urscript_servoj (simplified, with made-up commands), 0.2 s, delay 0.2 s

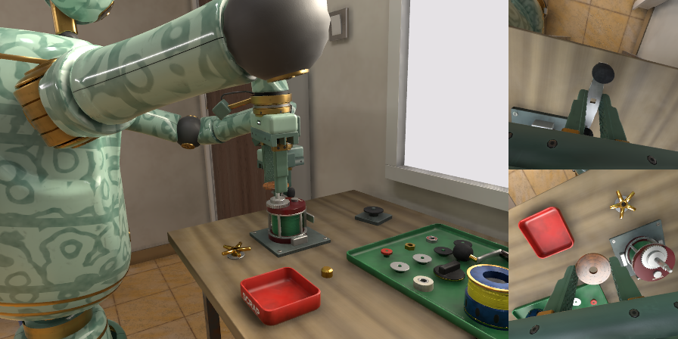R joints 122 59 -104 130 -112 104 -135, 395 -235 969, 1 1 -100, 14 99 1, 44. L joints 77 6 -64 75 107 -131 19, 543 12 856, -1 0 -100, 100 2 -1, 17. Torso joints 253. Base. Camera 97 -799 1146, 40 88 -23, 90 -43 -6
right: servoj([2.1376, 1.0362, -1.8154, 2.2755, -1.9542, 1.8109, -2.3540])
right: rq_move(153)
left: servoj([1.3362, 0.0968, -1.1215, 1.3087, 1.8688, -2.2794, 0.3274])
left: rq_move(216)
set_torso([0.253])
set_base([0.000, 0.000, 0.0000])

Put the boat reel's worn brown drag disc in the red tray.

right: servoj([2.1412, 1.3795, -1.9272, 2.4151, -2.1025, 1.8439, -2.5584])
right: rq_move(175)
left: servoj([1.3366, 0.0966, -1.1215, 1.3076, 1.8689, -2.2797, 0.3270])
left: rq_move(255)
